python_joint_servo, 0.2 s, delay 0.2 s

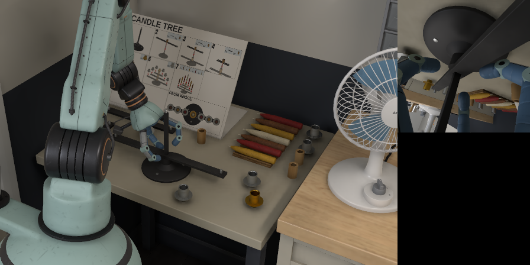R joints -23 25 124 -53 46 68, 349 21 52, 5 -54 -84, 100 3 4, 55, tips 0 -44 137, 27 16 132, -27 16 132. Torso joints 222. Base. Camera -848 -716 1039, 74 39 -55, 48 -88 2
arm.servo_j([-0.401, 0.444, 2.172, -0.923, 0.805, 1.188])
arm.gripper.move(0.055)
arm.move_thumb(0.000, -0.044, 0.137)
arm.move_index(0.027, 0.016, 0.132)
arm.move_middle(-0.027, 0.016, 0.132)
torso.move(0.222)
base.move(0.000, 0.000, 0.000)

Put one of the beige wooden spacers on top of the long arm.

arm.servo_j([-0.408, 0.352, 2.075, -0.706, 0.872, 0.960])
arm.gripper.move(0.047)
arm.move_thumb(0.000, -0.032, 0.133)
arm.move_middle(-0.026, 0.016, 0.132)
